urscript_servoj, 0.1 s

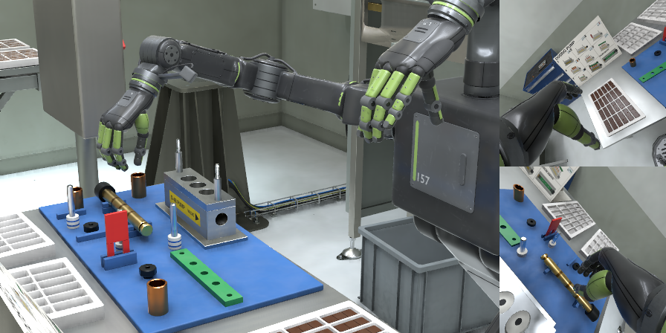R joints 98 72 -78 87 93 -73 -3, 523 -414 141, 0 0 -100, 95 31 0, 22, tips 15 29 125, 21 65 126, 4 67 126, -12 67 122, -28 66 110. L joints -3 137 47 108 122 -77 47, 372 208 343, 0 0 -100, -100 0 0, 96, tips 15 12 123, 21 -106 124, 4 -106 125, -13 -107 122, -28 -104 102. Torso joints 360. Base. Camera 1031 991 625, -46 -83 -32, -87 49 -1
servoj([1.7131, 1.2505, -1.3671, 1.5102, 1.6271, -1.2666, -0.0448]) # right
rq_move(195) # right
set_thumb([0.015, 0.029, 0.125]) # right
set_index([0.021, 0.065, 0.126]) # right
set_middle([0.004, 0.067, 0.126]) # right
set_ring([-0.012, 0.067, 0.122]) # right
set_little([-0.028, 0.066, 0.110]) # right
servoj([-0.0521, 2.3944, 0.8146, 1.8802, 2.1306, -1.3384, 0.8275]) # left
rq_move(0) # left
set_thumb([0.015, 0.012, 0.123]) # left
set_index([0.021, -0.106, 0.124]) # left
set_middle([0.004, -0.106, 0.125]) # left
set_ring([-0.013, -0.107, 0.122]) # left
set_little([-0.028, -0.104, 0.102]) # left
set_torso([0.360])
set_base([0.000, 0.000, 0.0000])

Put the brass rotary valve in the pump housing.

servoj([1.6459, 1.2799, -1.4049, 1.5414, 1.4842, -1.1718, 0.1691]) # right
rq_move(114) # right
set_thumb([0.015, 0.012, 0.125]) # right
set_index([0.021, 0.082, 0.126]) # right
set_middle([0.004, 0.082, 0.126]) # right
set_ring([-0.012, 0.080, 0.122]) # right
set_little([-0.028, 0.083, 0.109]) # right
set_base([0.000, 0.000, -0.0001])
